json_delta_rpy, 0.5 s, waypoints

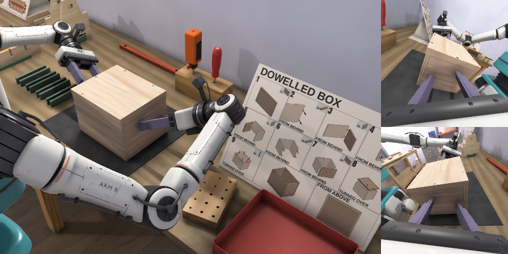R 486 -200 89, -6 86 -51, 93 -14 -34, 70. L 518 37 86, -35 -87 -36, -84 12 52, 70. Base. Camera -192 -743 812, 65 40 -65, 54 -84 1

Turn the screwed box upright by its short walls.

{"right": {"position": {"x": -2.6, "y": 10.1, "z": 35.0}, "rotation": {"roll": -1.1, "pitch": -15.2, "yaw": 0.3}, "grip": 0.55}, "left": {"position": {"x": -4.7, "y": -10.1, "z": 35.8}, "rotation": {"roll": -2.9, "pitch": -15.4, "yaw": 0.5}, "grip": 0.55}}
